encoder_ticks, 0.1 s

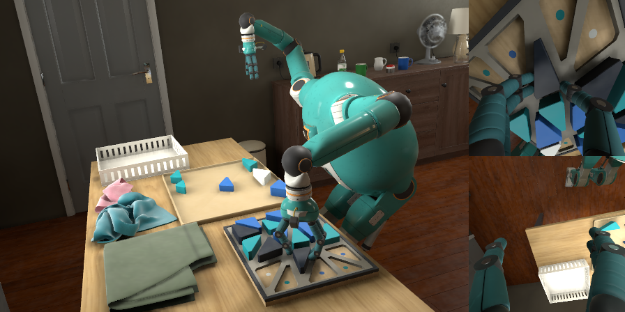R joints 84 131 -14 108 -44 115 120, 299 -400 1093, 0 0 -100, 0 100 0, 126, tips 0 -75 146, 12 74 147, -12 74 147. L joints 111 116 -98 83 -71 75 -43, 404 638 799, 0 0 -100, 86 -50 0, 40, tips 0 29 146, 12 -28 147, -12 -28 147. Torso joints 319. Base. Camera 658 1480 1361, -12 -94 -33, -98 16 -9
2999,3537,1884,3281,1543,3362,3408,126,0,-75,146,12,74,147,-12,74,147,3311,3373,930,2989,1237,2905,1563,40,0,29,146,12,-28,147,-12,-28,147,319,0,0,2048

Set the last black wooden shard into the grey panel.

3000,3537,1884,3281,1543,3362,3408,126,0,-75,146,12,74,147,-12,74,147,3316,3378,947,2988,1233,2927,1563,46,0,32,146,12,-31,147,-12,-31,147,319,0,0,2048
